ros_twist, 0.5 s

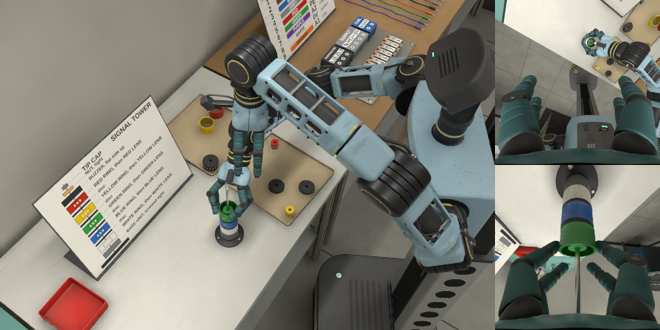R 535 43 151, 18 62 -76, -96 28 0, 45, tips 19 -30 131, 19 31 131, -19 22 130, -19 -22 130. L 469 100 516, 0 0 -100, 0 -100 0, 112, tips 19 66 131, 19 -66 131, -19 -66 131, -19 66 131. Base. Camera 421 740 1331, 5 -58 -81, -100 -9 0

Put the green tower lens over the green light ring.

right_twist: {linear: {x: -0.008, y: -0.025, z: 0.000}, angular: {x: 0.00, y: 0.00, z: 0.00}}
right_gripper: {position: 0.061}
right_thumb: {thumb_x: 0.000, thumb_y: -0.030, thumb_z: 0.002}
right_index: {index_x: 0.000, index_y: 0.035, index_z: 0.003}
right_middle: {middle_x: 0.000, middle_y: 0.025, middle_z: 0.002}
right_ring: {ring_x: 0.000, ring_y: -0.025, ring_z: 0.001}
left_twist: {linear: {x: 0.000, y: 0.000, z: 0.000}, angular: {x: 0.00, y: 0.00, z: 0.00}}
left_gripper: {position: 0.112}
left_thumb: {thumb_x: 0.000, thumb_y: 0.000, thumb_z: 0.000}
left_index: {index_x: 0.000, index_y: 0.000, index_z: 0.000}
left_middle: {middle_x: 0.000, middle_y: 0.000, middle_z: 0.000}
left_ring: {ring_x: 0.000, ring_y: 0.000, ring_z: 0.000}
cmd_vel: {linear: {x: 0.000, y: 0.000}, angular: {z: 0.000}}
